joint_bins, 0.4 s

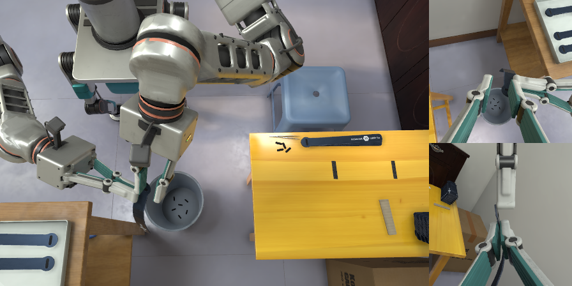R joints 45 -4 -32 92 -129 44 -100, 671 173 887, 43 90 0, 64 -30 71, 2. L joints 73 32 -30 114 105 -134 -106, 670 217 931, 49 -24 -84, -43 -90 0, 27. Torso joints 161. Camera 756 333 1478, -29 0 -96, 2 100 0

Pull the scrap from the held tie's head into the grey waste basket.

129 128 128 128 128 128 128 0 74 123 161 174 76 157 100 48 127
